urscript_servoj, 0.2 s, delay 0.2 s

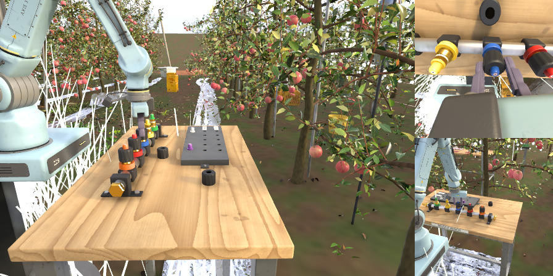R joints 12 26 11 128 -19 31 -16, 445 -22 940, 0 0 -100, 26 -96 0, 33. Torso joints 546. Camera 638 -800 1155, 1 95 -30, 100 -1 0
servoj([0.2129, 0.4546, 0.1910, 2.2410, -0.3281, 0.5366, -0.2733])
rq_move(139)
set_torso([0.546])

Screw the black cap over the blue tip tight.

servoj([0.0078, 0.4741, -0.0676, 2.1919, -0.0782, 0.5553, 0.4049])
rq_move(174)
